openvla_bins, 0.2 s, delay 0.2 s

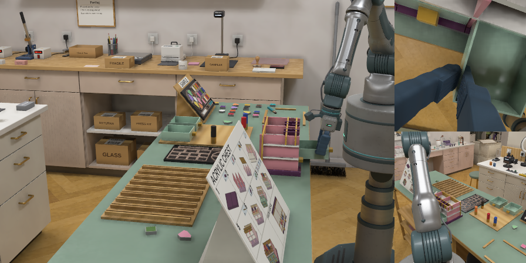R 430 77 1809, -16 93 34, 20 -31 93, 2. Base. Camera 1522, -1 -95 -30

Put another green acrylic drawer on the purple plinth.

113 128 131 128 128 128 0 128 128 128
